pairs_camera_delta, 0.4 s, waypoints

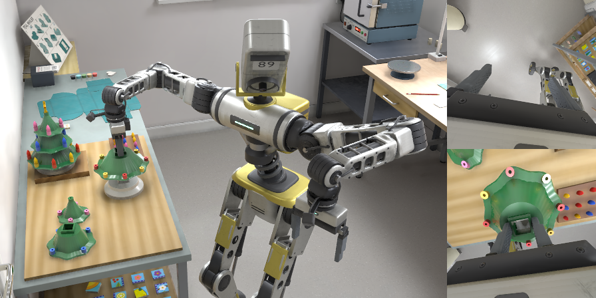R -367 1 1873, 1 86 51, -29 -49 82, 40. L 221 226 1255, 0 86 51, -74 -34 58, 110. Base. Camera 1942, 0 -86 -51

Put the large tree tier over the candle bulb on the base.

R: position x=+0 y=+3 z=+1 grip=-40 | L: position x=+0 y=+0 z=+0
